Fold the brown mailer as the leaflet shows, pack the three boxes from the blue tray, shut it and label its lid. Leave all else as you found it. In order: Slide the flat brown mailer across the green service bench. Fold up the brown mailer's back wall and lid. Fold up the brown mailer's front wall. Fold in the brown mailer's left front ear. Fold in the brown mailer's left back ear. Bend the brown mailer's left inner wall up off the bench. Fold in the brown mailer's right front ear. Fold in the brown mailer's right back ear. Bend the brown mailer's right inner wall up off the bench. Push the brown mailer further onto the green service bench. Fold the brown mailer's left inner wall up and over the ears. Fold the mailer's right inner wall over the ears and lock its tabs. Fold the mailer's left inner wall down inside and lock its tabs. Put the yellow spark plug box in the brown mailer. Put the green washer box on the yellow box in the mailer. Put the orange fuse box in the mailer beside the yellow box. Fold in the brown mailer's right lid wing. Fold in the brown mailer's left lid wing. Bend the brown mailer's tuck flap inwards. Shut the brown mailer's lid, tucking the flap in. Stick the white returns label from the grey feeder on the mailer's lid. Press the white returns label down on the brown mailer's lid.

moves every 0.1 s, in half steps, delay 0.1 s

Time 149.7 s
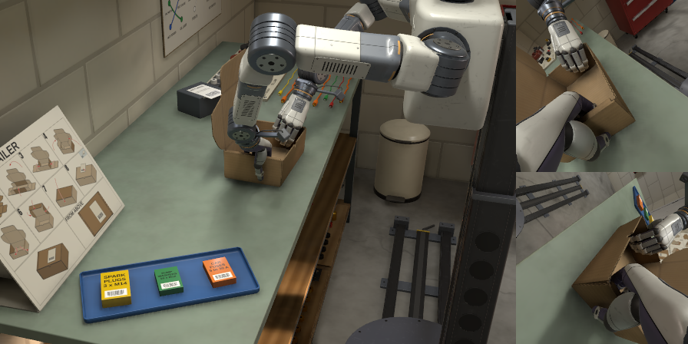C529 R527709693469593517476509403003t515537624i520556624m505555622r488553620l473557609e596618756 L507708635501600500469500405004t516460622i521442625m504441624r488440620l472441609e511597566

L508518500507500517500t501487495i499508497r500499501l501500500
L506512500508500523500t501489496i499506498m500503499
L506512500509500525500t501491497i500505499r500501500
L506512500509500527500t501492498i500504499m500502499r500501500l499500500
L508510500510500529500t501493498
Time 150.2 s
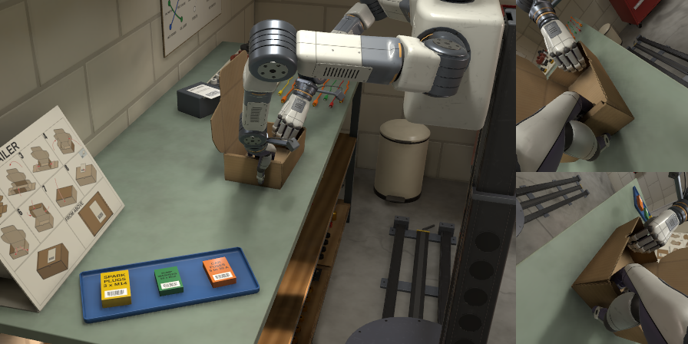C529 R527709693468593517476509403003t515537624i520556624m505555622r488554620l473557609e596618756 L508710635484599505469500405005t515461622i521441625m504441624r488440621l473440609e511600559

L506508500510500529500i500503499
L504508501t502492497
L502506501502500508500
Rt503525489m499492496r501495497
Lt502493498i499502499
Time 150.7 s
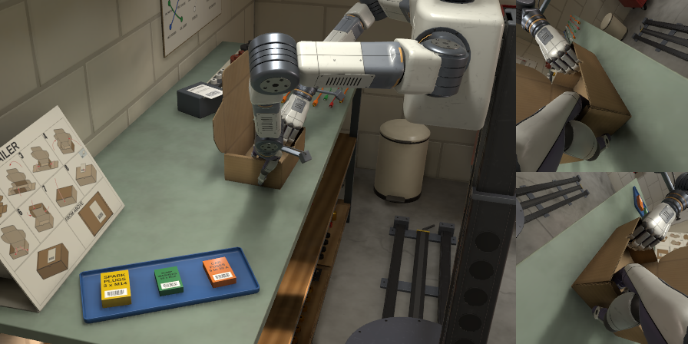C529 R527709693469593517476509403003t515537624i520556624m505555622r488553620l473557609e596618756 L508711635469595510469500405005t514462622i521441625m504441624r488440621l472440609e512603555

hold
R499508502t502513495i500493497m501496498r500497499 Lt501496499i500501500m500501500
R499506502t501500500i501500500m501500500r500500501 L501502502t500500499i501500500m500501500
R499504502t500498500i500502500m501502500r500502500l500502500 Lt500502500i501498500m500498500r500498500l500498500
Rt500496500i500504500m500504500r500504500l500505500 L501500502t500504500i500496500m500496500r500495500l500495500
R499496504496502499500t500489500i499512501m500512501r500514500l500510500 L501490502501502496500t500512501i500488500m500488500r500490500l499488500
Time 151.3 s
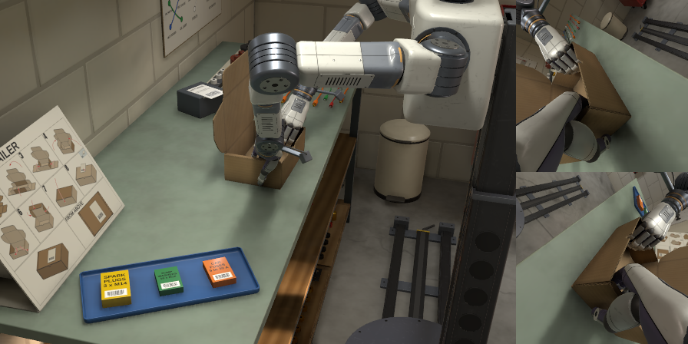C529 R527710693469594517476509403009t515534624i520559624m504557623r488555620l473559609e596618756 L508711635469595510469500405010t514464623i522439625m504439624r488438621l472438609e512603555

R497482505487504497500t500477500i500526501m500519502r500525501l500522500 L499476502504502491500t501526501i500479500m500480501r500478500l499479501
R497466505476506496500t500481500i500520501l500518500 L494458502510504483500t501534502i500472501m500475502r500471501l499471498
R495454505469508492500t500489500i501510500m500513501r500512501l500513500 L492440500517506471500t501530501i499474500m500472501r500476501l500473495
R496442509462504487500r500504500l500506500 L488426493525506460500i499483500m500479500r500484499l501482495
R497432511453498486500m500504501l500503500 L486418485535506452500t500510499i500490499r500489499e525538407
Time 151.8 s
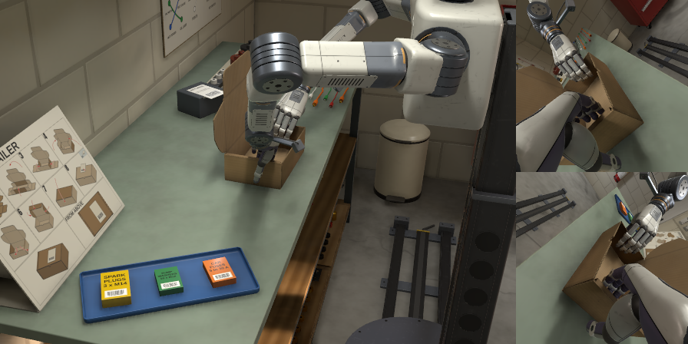C529 R526701693475597499472491405051t515514624i521581625m504579625r488580622l473582610e602618758 L508700636488597521467516407084t515503625i521404626m504404626r488405622l471402606e514601545

R504426522449498487500 L487420460534494458500i500494499m500495499l501497499
R512426532451506488500 L493428427523476471500i500497500
R529432546463518491500 L502434404512460484500t500501500
R549440560478532495500 L508438395504452491500
R559448567491540496500 L509442392500450494500
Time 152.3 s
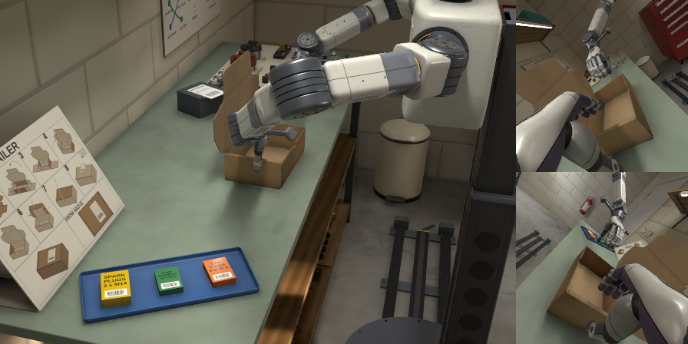C529 R531684701480593468461462416052t515514624i521580625m504580626r488580621l473583609e619618760 L507682619502592538494538408094t515508624i521398626m504399625r488398621l472399604e528601516

R562450573497544495500 L507442393498448494500
R560450571497544495500 L505456418498460494500e591474420
R558450570497544497500 L501476458499480496500
R545462554499534496500 L499496488498494499500
R523482531499518498500
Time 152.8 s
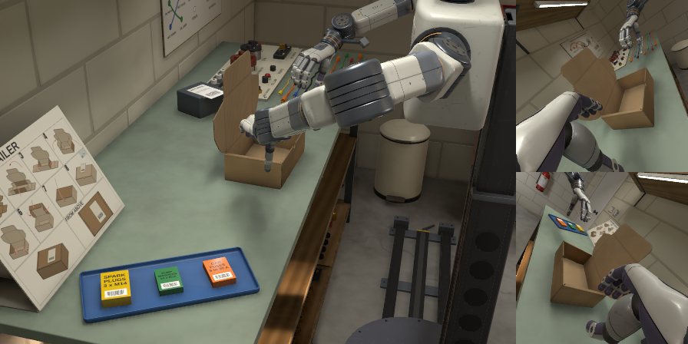C529 R546671718472593475432462437052t515514624i521580625m504580626r488580621l473583609e648607758 L508672602494592538520538410094t515508624i521399626m504399625r488398621l472399604e545596500

R504498509
hold
hold
hold
hold
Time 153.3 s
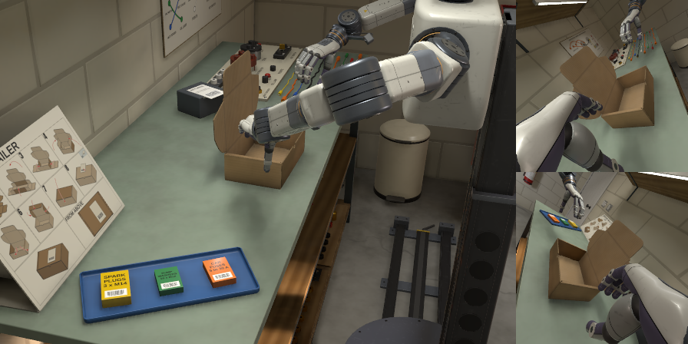C529 R546671720472593475431462438052t515514624i521580625m504580626r488580621l473583609e650607757 L508673602494593537520537409094t515508624i521399626m504399625r488398621l472399604e545595500

R502500501
hold
R502498499
hold
hold
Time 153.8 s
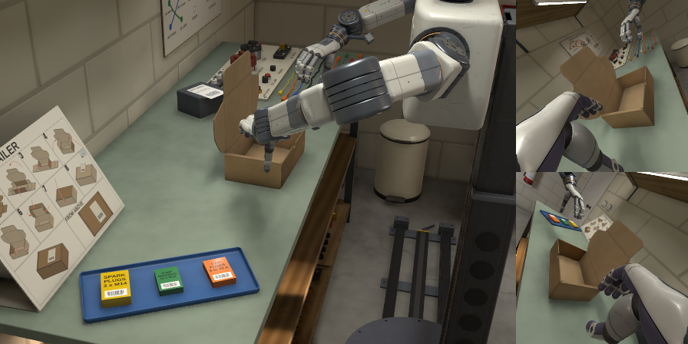C529 R547671720472593475431462438052t515514624i521580625m504580626r488580621l473583609e650607757 L508673603494593537520537409094t515508624i521399626m504399625r488398621l472399604e545595500

hold
hold
R496500499
R489494497499502504500
R476484496498504509500
R463476493497506513500
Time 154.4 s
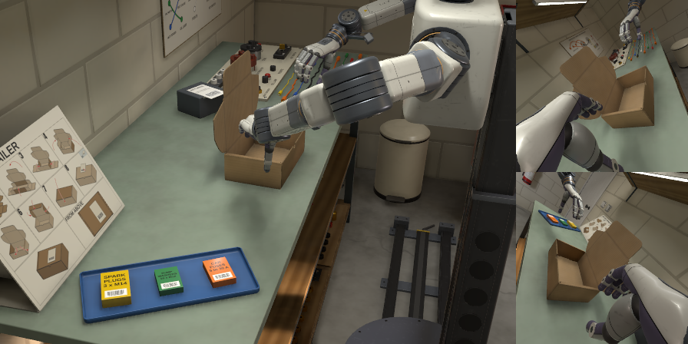C529 R544669719469592475431460439052t515514624i521580625m504580626r488580621l473583609e649607757 L508673603494593537520537409094t515508624i521399626m504399625r488398621l472399604e545595500

R448466491496508518500
R437460490493512522500
R429452490492514525500
R425448489492518525500
R419444490492522525500
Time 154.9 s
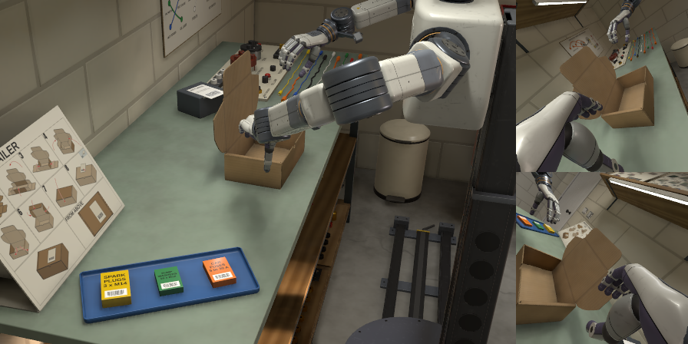C529 R528659717451583474434445449052t515514624i521580625m504580626r488580621l473583609e643609759 L508673603494593537520537409094t515508624i521399626m504399625r488398621l472399604e545595500

R417442493490528523500e458516507
R419444499487532522500e460532504 Le500502500
R425452505486534516500
R425458513484540510500
R433470520480544503500e460562496
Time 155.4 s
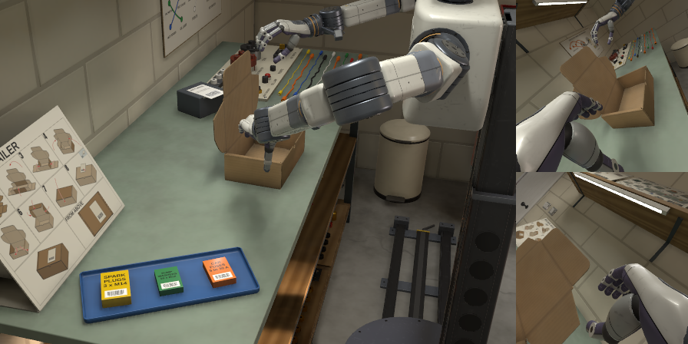C529 R509647717433572482433431472052t515514624i521580625m504580626r488580621l473583609e633616760 L508673603494593537520537409094t515508624i521399626m504399625r488398621l472399604e545595500

R448484522482542494500e465564493
R463506524479536485500e472572489
R474516526477530481500e478572485
R486530526474524478500e484576479
R498540525473520474500e491578475
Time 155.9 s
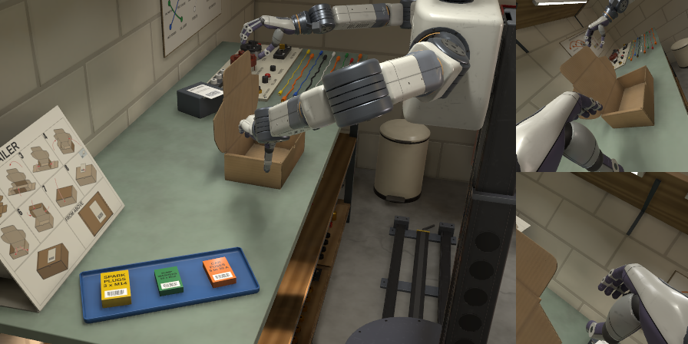C529 R500648723438577486422438506052t515514624i521580625m504580626r488580621l473583609e626632758 L508673602494593537520537409094t515508624i521399626m504399625r488398621l472399604e545596500

R513548519472514470500e501580471
R527552516469508469500e508578467
R540554512467502467500e517576462
R550552510465498470500e523570461
R557548506466494474500e529564459
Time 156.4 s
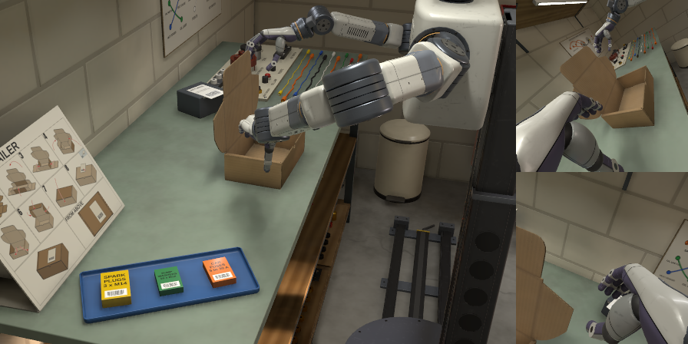C529 R508661726459585467409465524052t515514624i521580625m504580626r488581621l473583609e629651749 L508673602494593537520537409094t515508624i521399626m504399625r488398621l472399604e545596500

R565544504467490478500e534560458
R571536502466486482500e536552457
R573530504468486488500e538546457
R573522504471486491500e539540459
R569516505474488494500e537532461
